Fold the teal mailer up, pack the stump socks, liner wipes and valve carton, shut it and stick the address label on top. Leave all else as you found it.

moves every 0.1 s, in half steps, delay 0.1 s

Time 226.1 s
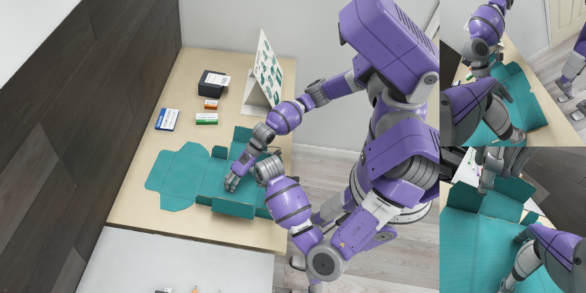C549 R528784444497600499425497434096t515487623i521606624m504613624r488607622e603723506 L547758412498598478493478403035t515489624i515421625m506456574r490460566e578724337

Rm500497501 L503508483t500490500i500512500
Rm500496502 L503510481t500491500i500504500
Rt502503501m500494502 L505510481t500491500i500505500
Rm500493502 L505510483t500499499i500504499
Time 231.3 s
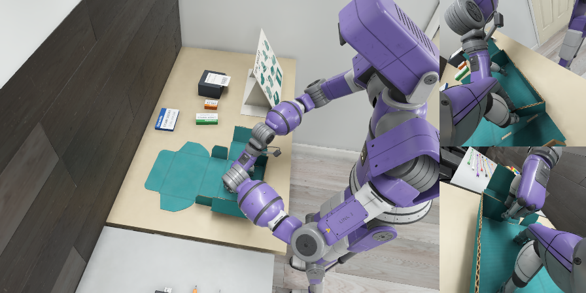C549 R527784443497600499425497434096t515488623i521606624m504606625r488607622e603723506 L525775416495598478474478406000t514463624i517447624m507455563r490458556e567722351

Lt500503500i499496500
Lt500506501i499493501m500502503r500501504
Rm500489503 L498500500t501505501m500501503r500501505
Lt501503500i499495501m500501507r500500507
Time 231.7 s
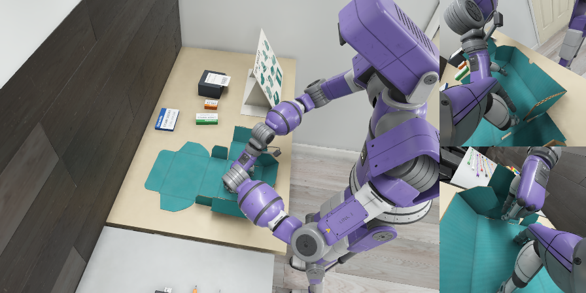C549 R527784443497600499425497434096t515489623i521606624m504606625r488607622e603723506 L525775416495598478474478406004t514468625i516440625m507456565r490459559e567722351

Lm500499505r500501506
Lm500500503
Lm499500502
L498474500500496500500t500505500i500495500m499500502r500500501
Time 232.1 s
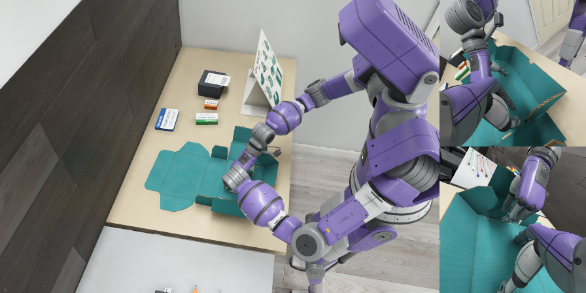C549 R528784443497600499425497434096t515489623i521606624m504606626r488607622e603723506 L525775416495598478475478406006t515468624i515438626m507456570r490460565e567722351

L494438501500492500500m500500502
Rm500490502 L475428506500492500500m500500502
L449442513500490500500m500500502
L426462519500490500500
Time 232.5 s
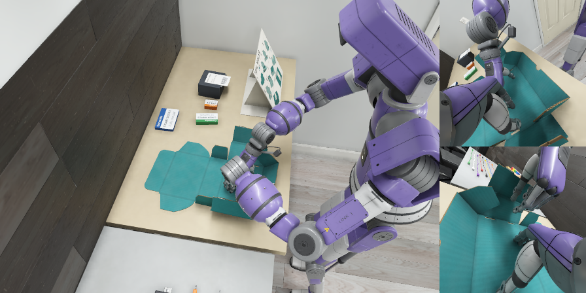C549 R528784443497600499425497434096t515489623i521606624m504606626r488607622e603723506 L520762417496598478481478404013t515473624i515433626m506456573r490460566e562718352

L416482519500490500500m500500501
L413496513500490500500
L412504507500490500500
L408512498500490500500
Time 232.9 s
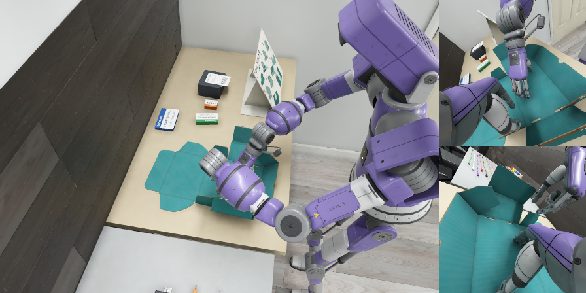C549 R528784443497600499425497434096t515489623i521606624m504606626r488607622e603723506 L501760420498598478488478403014t515473624i515433626m506456574r490460566e553710363

L410520487500490502500
L441518488
L474508492
hold
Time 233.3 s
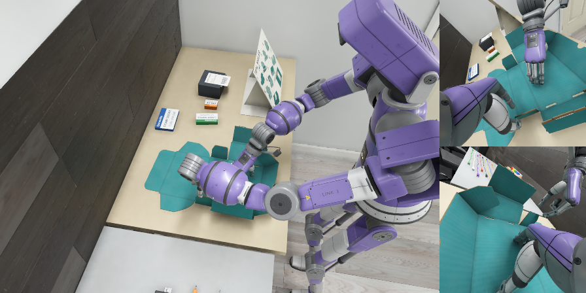C549 R528784443497600499425497434096t515489623i521606624m504606626r488607622e603723506 L489762418499598478492478403014t515473624i515433626m506456574r490460566e548702372

Rm501491501 L498502498
L498504500500498500500
hold
hold
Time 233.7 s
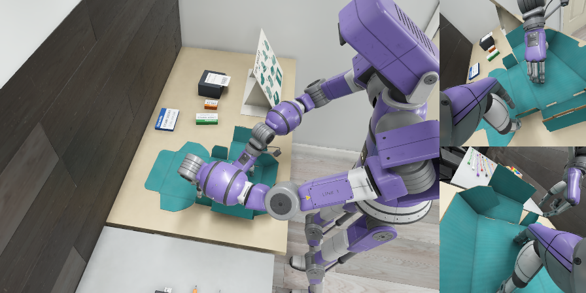C549 R528784443497600499425497434096t515489623i521606624m504606625r488607622e603723506 L489763418499598478493478403014t515473624i515433626m506456574r490460566e548703372

Rm500491502
L498506500t501498500i500503500
L498536500t501494499i501506499
Rm500491503 L498562500t500498500i500502500
L498548500
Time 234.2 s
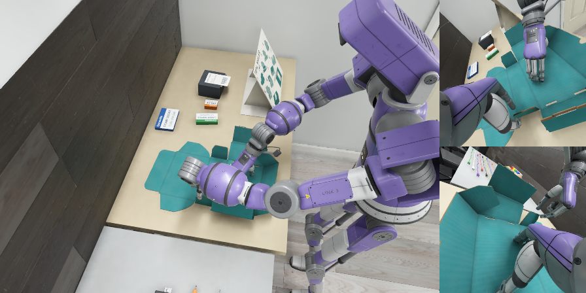C549 R528784443497600499425497434096t515489623i521606624m504606625r488607622e603723506 L489770418499598478493478403008t515470624i516437625m506456574r490460566e549703375

hold
hold
Lt500499500i500503500
Lt500496500i500506500
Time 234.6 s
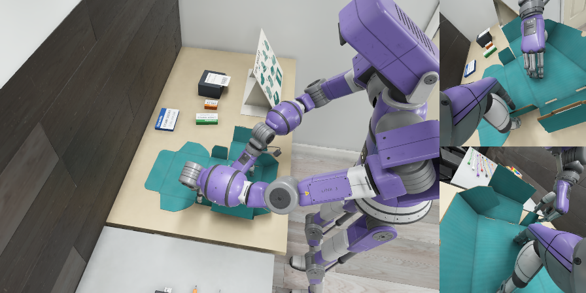C549 R528784443497600499425497434096t515490623i521606624m504606625r488607622e603723506 L489772418499598478493478403009t515471624i516436626m506456574r490460566e549703376

hold
Lt500496500i501506500
Lt500496500i501506500
Lt500496500i501506500
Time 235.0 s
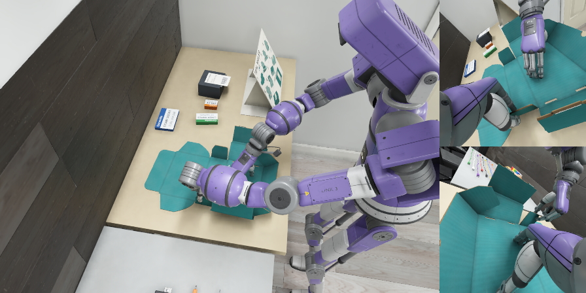C549 R528784443497600499425497434096t515490623i521606624m504606625r488607622e603723506 L489772418499598478493478403001t515466624i516443626m506456574r490460566e549703376

Lt500496500i501506499
Lt500496500i500504499
Lt500494498i501507497
Lt502482493i503519492m500500498r500499498
Lt504471486i506530484m500500497r500500497
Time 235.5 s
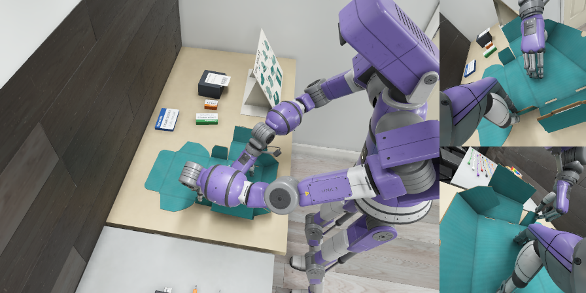C549 R528784443497600499425497434096t515490623i521606624m504606625r488607622e603723506 L489772418499598478493478403000t515462624i517448625m506456574r490460565e549703376

Lt504470484i506532481m500500497r500500497
L500500500t504470485i506532482m500500497r500500497
L507494507m500500497r500500497
L519488515m500500497r500500497
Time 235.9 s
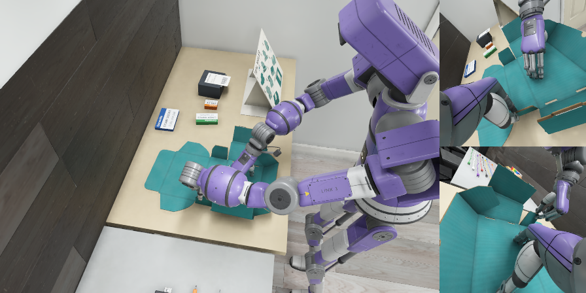C549 R528784443497600499425497434096t515490623i521606624m504606625r488607622e603723506 L489771419499598479493479403000t515461624i517449625m506456569r490459561e549704375

Rm500491502 L530486521t505469484m500500497r500500497
L536488522
L543490515t505471485m500500497r500499498
Rm500492502 L547490504
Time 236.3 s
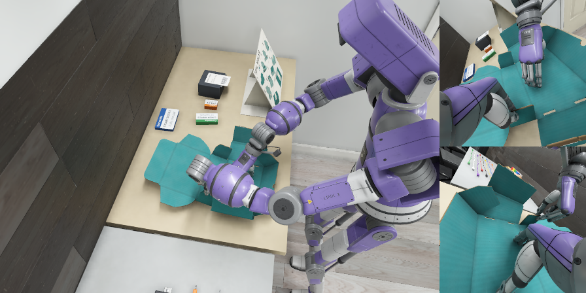C549 R528784443497600499425497434096t516489623i521606624m504606625r488607622e603723506 L497769423498598478494478403000t515460623i517448626m506456566r490459558e553710369

R509524505503502493500 L552496495i507532481m500500497r500499498
L555504490
Rt500503500 L553512491
L551520491m500499499r500498499
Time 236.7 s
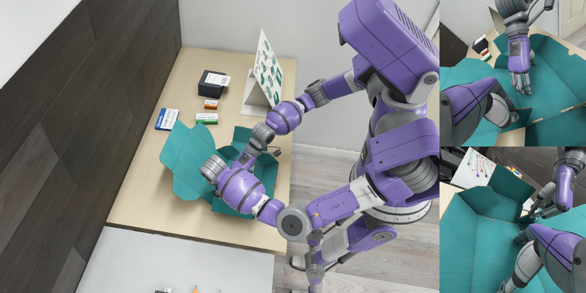C549 R528784443497600498425497434096t515489623i521606624m505606625r488607622e603723506 L507769421497598478494478403000t516460623i517449625m506456563r490458556e559716361

Rt501504501 L545526490
R507524505 L537528492
Rm499493502 L530530495
R507516505t500512503i500494501m499493501r500497500 L524528496
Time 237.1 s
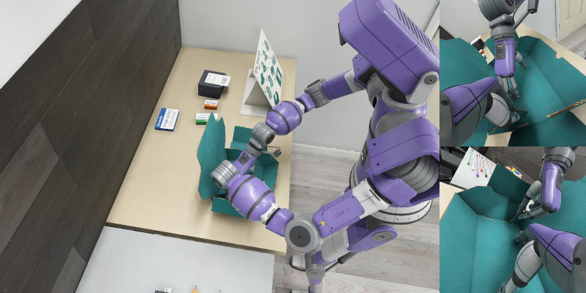C549 R528784443497600498425497434096t515489623i521606624m504606625r488607622e603723506 L515773419498598479494478403000t517461624i517450625m506455562r490456555e564720356

R507478505t500516502i500488501m500491500r500491500 L514520498
R505436505503502495500t501518502i500486501m500487500r500488500
R497420505500514500500t500511500i500488500m500489500r500488500
R497434507500526502500t500503500i500489500m500488500r500488500 Lt500469485i506530483
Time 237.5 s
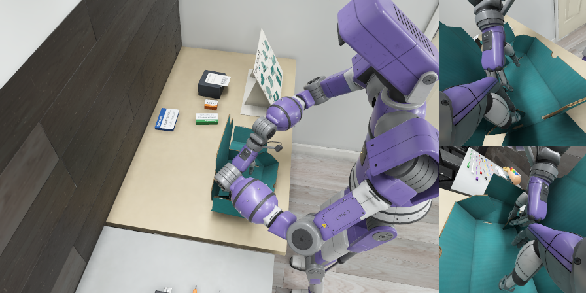C549 R528773444499600500422499438070t515506625i520590626m504593625r488594622e603721509 L516775419498598479493478403000t518462624i517450625m506455562r490456555e565721355

R500452510499534504500t500503500i501496500m500489500r500490500
R500456512499536504500t500503500i501496500m500495500r500495500
R509462517499536504500i500498500m500497500r500497500
R520470521499536506500t500503500i500497500m500498500e529508503
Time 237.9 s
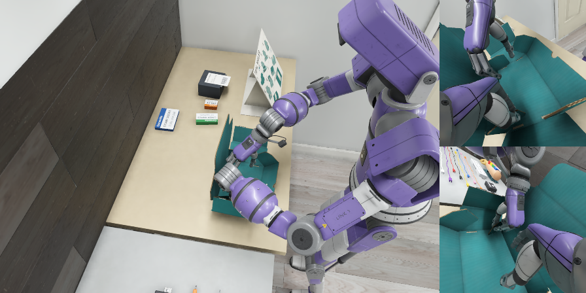C549 R529763447495600499408495460059t515510625i521583625m504584625r488585622e607723509 L516775419498598479493478403000t518462624i517450625m506455562r490456555e565721355

R531478525499538506500t501517498i499490499m500494499
R535486526499538504500t500502500i500498500m500499500
R537494526501536504500t500496500i500503500m500502500
R537496526501534506500
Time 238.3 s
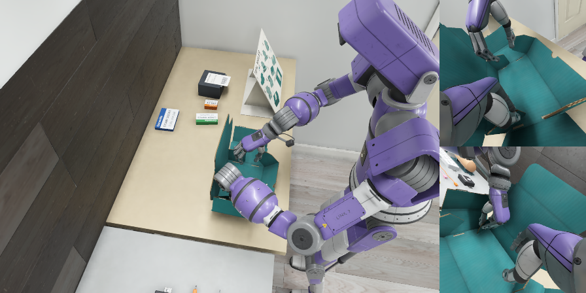C549 R536759453491600501401491488051t515515625i521580625m504581625r488584622e617725509 L516775419498598478493478403000t517462624i517451625m506455562r490456555e565721355

R539496528499536506500
R542496529499536504500 Lt500468484
R541498527499536504500
R544500529501536504500
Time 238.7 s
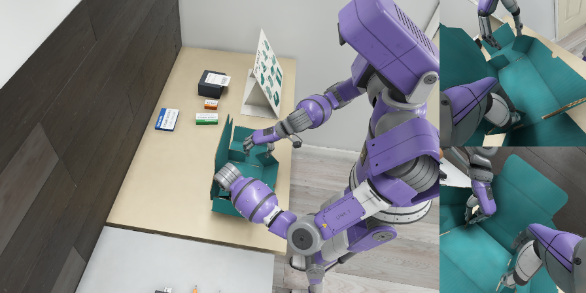C549 R545758459487599502402486515057t515511625i521583625m504583625r488584622e627728508 L516775419498598478493478403000t517462624i517451625m506455562r490456555e565721355

R546512533501528504500
R549520536501522504500e554488517
R531516525500512502500e531488515
hold
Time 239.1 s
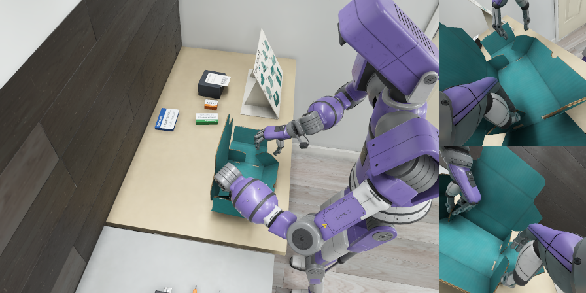C549 R554760466484599505407484532057t515511625i521583625m504583625r488584622e637727509 L516775419498598478494478403000t517462624i517450625m506455562r490456555e565721355

R500502500 L502506500
hold
R500504500 Lt500467483i507531481
R494522499 Lt500466482
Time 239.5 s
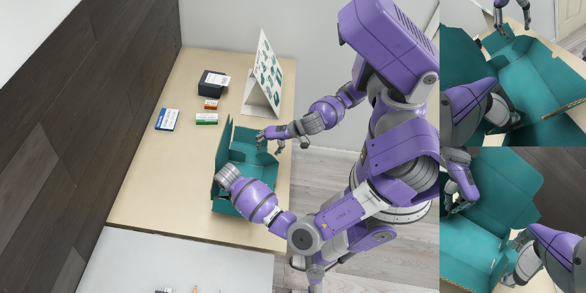C549 R554761466485599505406484531057t515511625i521583625m504583625r488584622e637727509 L516775419498598478493478403000t517462624i517450625m506455562r490456555e565721355

R488538500
R492528499
R496510501
R483502505
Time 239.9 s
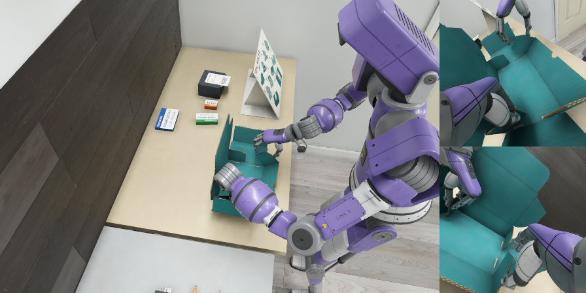C549 R552765466485599505406484531059t514509624i521583625m504583625r488584622e637728508 L516775419498598478494478403000t517462624i517451625m506455562r490456555e565721355

R465498508
R457500511t501504500
R457504511t502506500
R457512509
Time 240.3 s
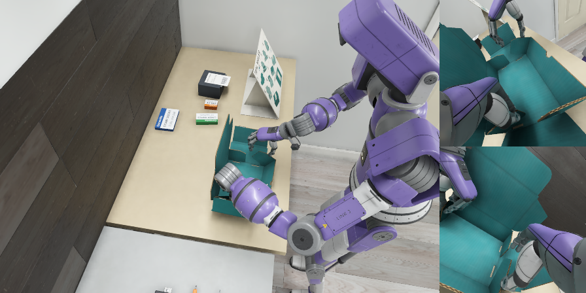C549 R544763467486599504406485531062t513506624i521583625m504583625r488584622e631729507 L516775419498598478494478403000t517462624i517451625m506455562r490456555e565721355

R459518509t503509500
R459522509
R463522510500500500500t502502501e475500496
R475520508496500489500e469496499 Lt499466482i507531480
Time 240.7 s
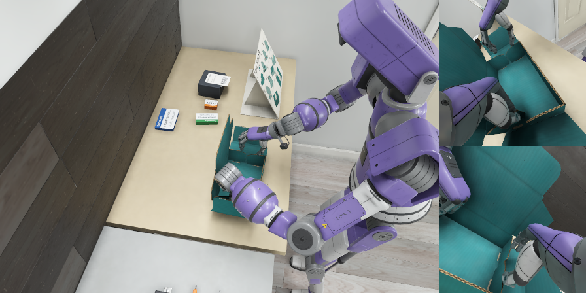C549 R536765469486599504406486531055t515513624i521583625m504583625r488584622e625729506 L516775419498598478494478403000t517462624i517451625m506455562r490456555e565721355

R487522506494502479500t502501501e469496497
R494520503495502485500
R500516502499500496500t502500501 Lt499474488i505525487
Lt499491497i502509497
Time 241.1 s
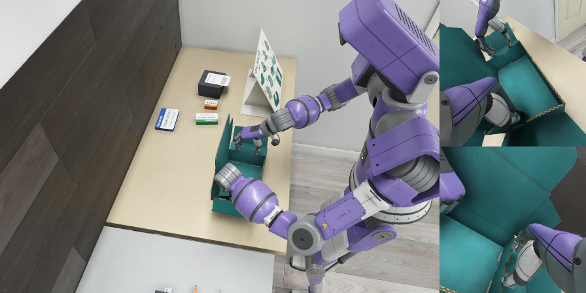C549 R534766469498600500405498532056t515512624i521583625m504583625r488584622e620728506 L516775419498598478494478403000t517462624i517450625m506455562r490456555e565721355

L500506500t500501500i500499500
Lt500501500
Rt502499500 Lt500501500i499498500
Lt500501500i499498500
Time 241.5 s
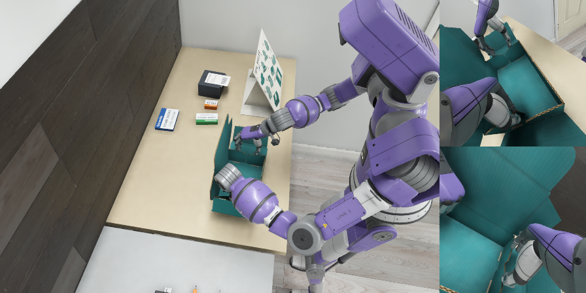C549 R534766470497600500405497532056t515512625i521583625m504583625r488584622e620728506 L517776419499598478493478403000t517465624i517449625m506455562r490456555e565721356

Lt500504500i499492500m500500502r500501502
Lt499507500i499490500r500502505
Rt502499501 Lt499505500m500501507r500503506
Lt499502500m500503506r500502507
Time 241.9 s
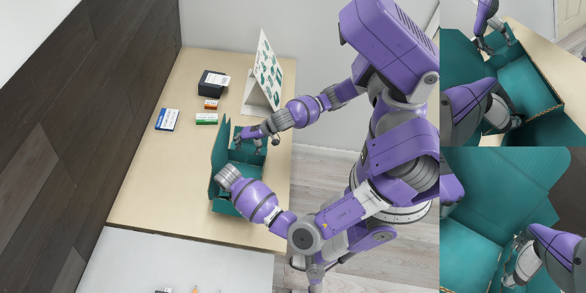C549 R534766470496600501405496532057t515511624i521583625m504583625r488584622e620728506 L517776419499598478493478403009t516471624i516440625m506456566r490459560e565721356

L498494500t499502500i499496500m500501506r500501505
L500456500t499507500i499492500m500500505r500500504
L502418498500498500500t499512500i499487500
L505422493508486501500t500512500i500487500
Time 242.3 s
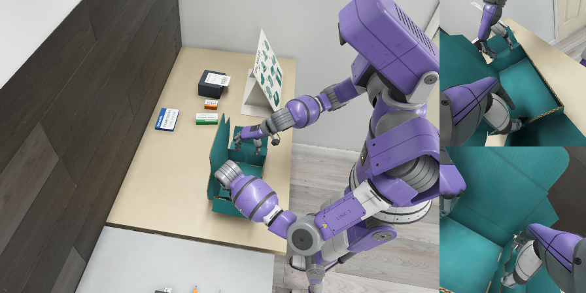C549 R534766470496600501405496532057t515511625i521584625m504583625r488584622e620728506 L517766419498598478494478403019t515478624i515430625m507457573r490460566e564719354

L507444491516476501500t500507500i500492500
Rt501499500 L507454491518470501500t500502500
L507456491518470501500
Ri500498500 L508456490520470501500
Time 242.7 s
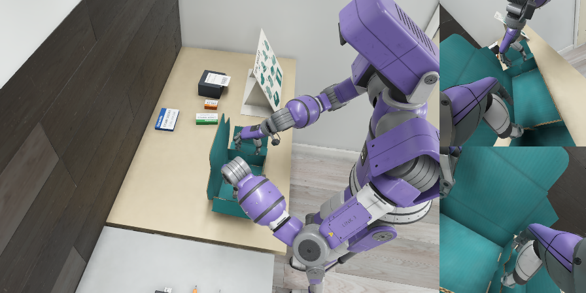C549 R534766470496600501405496532058t515511625i521584625m504583625r488584622e620728506 L519754417500600491514491401030t515484624i515423625m507457574r490460566e568721346

Rt501499499 L508458490520470501500
Ri501498501 L505478493512482500500
L500494498
L498500502500500500500
